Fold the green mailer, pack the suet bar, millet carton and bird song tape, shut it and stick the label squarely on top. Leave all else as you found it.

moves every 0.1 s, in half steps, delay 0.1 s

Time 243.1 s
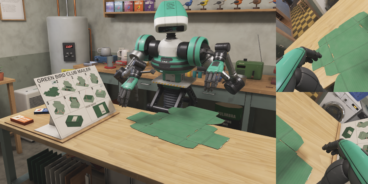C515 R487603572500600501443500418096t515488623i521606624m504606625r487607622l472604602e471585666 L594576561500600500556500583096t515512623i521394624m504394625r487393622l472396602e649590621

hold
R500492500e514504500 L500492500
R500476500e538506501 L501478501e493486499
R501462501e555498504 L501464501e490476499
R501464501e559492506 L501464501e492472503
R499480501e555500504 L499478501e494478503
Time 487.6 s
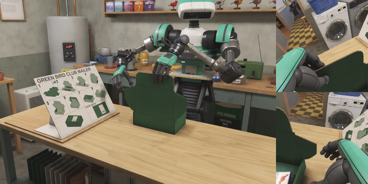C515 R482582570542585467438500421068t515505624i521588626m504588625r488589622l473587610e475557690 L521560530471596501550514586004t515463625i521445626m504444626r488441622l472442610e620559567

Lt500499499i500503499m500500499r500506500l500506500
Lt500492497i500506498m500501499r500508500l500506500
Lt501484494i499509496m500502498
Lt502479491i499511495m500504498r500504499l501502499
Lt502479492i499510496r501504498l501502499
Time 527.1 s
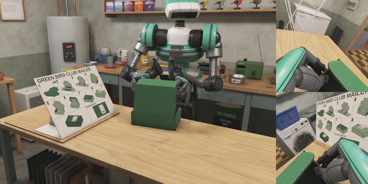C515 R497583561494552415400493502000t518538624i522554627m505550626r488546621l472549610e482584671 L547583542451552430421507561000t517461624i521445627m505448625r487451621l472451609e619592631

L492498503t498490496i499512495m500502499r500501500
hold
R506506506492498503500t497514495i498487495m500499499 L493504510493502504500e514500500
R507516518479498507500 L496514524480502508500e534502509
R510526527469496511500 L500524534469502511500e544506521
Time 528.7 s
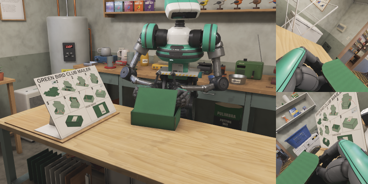C515 R500595572491519402402482506000t517538624i523555627m505551625r488546621l472549610e481587685 L550594553447519417419517556000t517461624i520443627m504448625r487453621l472451609e631593639

R500502497 L497506500t501500500i500501500m500501500
R499502499 L499504499t500501500i500499500m500499500r500499500l500499500
R499502499 L500504497t500502500i500499500m500498500r500498500l500498500
R499502499 L503502500t499503499i500499499m500498499r500497500l500497500
R499502499e492496497 L504502501i500498499m500497499r500496500l500496500
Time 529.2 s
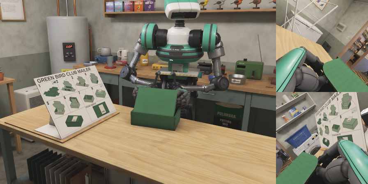C515 R499595572491519402402482505000t516538624i523554627m505551625r488546621l472549610e481587685 L550595553446520418420517557005t517463624i521440627m504445626r487451621l472450609e632593639

R499502499 L508500508t499509500i499489499m500489499r500489500l500490500
R497502500 L513500516t499514501i500485498m500487499r500480500l500482500
Rt498513495i497485494r500499499 L520498523503500500500t499518501i500485498m500482499r499477500l500478500
R500502500500500500500 L527498524506502497500t499519500i501487499m500482500r500482500l499481501
L535492521517506489500t499519500i500487500m500483501r500483500l500480500e545490509
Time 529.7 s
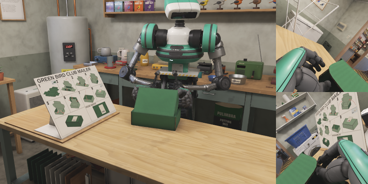C515 R498595572492519402402483505000t516538624i521553626m505551625r488547621l472549610e480586685 L554595558446522419420517558045t515482624i521422625m504424624r487425622l472425610e637593642

Ri499488495 L541486516530510482500t500518500i500485501m500484501r501483500l501484499e551484503
L542478506541514473500t500512500i500489500m500488500r500485500l502489498e550480493
L541474496548518466500t500505500m500493500l501493498e541478476
R500502500 L537470489548524463500r500497500e530478453
L530468484545530460500e520476438
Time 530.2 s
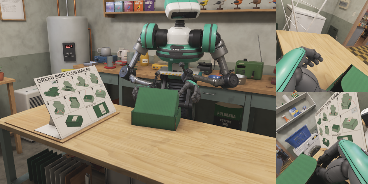C515 R499595572492519402402483505000t516538624i522552626m505551625r488547621l472549610e480586685 L565591559446561441433511573078t515500624i521407625m504407625r487406622l473407608e649588638

L521462482541536456500e509472426
L514454480537542458500e497466418
L501450479530548459500e487462414
L487446479524552462500e476460411
L473438479521554465500
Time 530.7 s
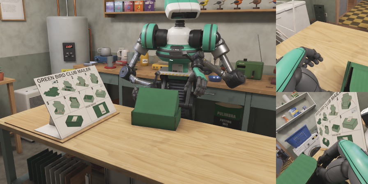C515 R499595572492519402402483505000t516537624i522552626m505550625r488546621l472549610e480586685 L568579556461590483468504595078t515499624i521407625m504407625r487406622l473407608e647579617

L459436479518554470500
L441444483514552475500
L426454489511548477500
L414468498509542480500
L407484506507536482500
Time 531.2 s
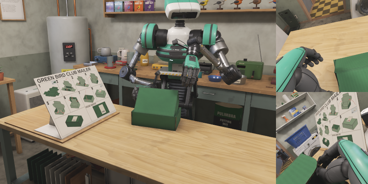C515 R499595572492519402402483505000t516537624i522552626m505550625r488546621l472549610e480586685 L553566553481598509511493599078t515499624i521407625m504407625r487406622l473407608e629567598

L401506514504530482500
L400522521501524479500
L397536530499520479500e419476490
L404540531499516482500e432466489
Rm500499500 L441528520497508489500e462474490
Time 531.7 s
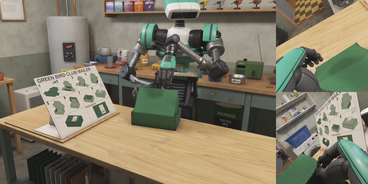C515 R499595572492519402402483505000t516537624i522552626m505550625r488546621l472549610e480586685 L527572559503599514531486594078t515499624i521407625m504407625r487406622l473407608e608559592

L479510507499502496500
hold
hold
L500510500
L500518500501500501500e513500499
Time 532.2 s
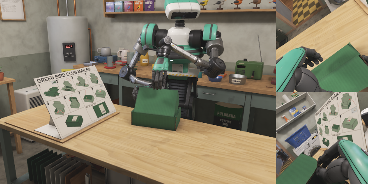C515 R499595572492519402402483505000t516537624i522552626m505551626r488546621l472549610e480586685 L525574560505599513531486594078t515499624i521407625m504407625r487406622l473407608e606558592

L503524500e518496496
L504522499e517496494
L503522500501498501500
L503520500
L501520501
